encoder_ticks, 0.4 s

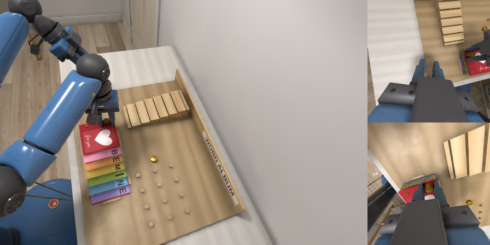R joints -47 27 80 0 -106 -34, 428 159 70, 0 0 -100, 99 -16 0, 28. L joints 38 -8 131 30 -102 -47, 414 342 144, 54 -20 -82, -34 -94 0, 24. Torso joints 683. Base. Camera 444 -284 692, 30 49 -82, 93 -34 14
1513,2351,2955,2050,837,1666,28,2485,1961,3541,2386,889,1518,24,683,0,0,2048

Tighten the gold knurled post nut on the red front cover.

1514,2350,2959,2049,837,1039,28,2485,1961,3541,2386,889,1518,24,683,0,0,2048
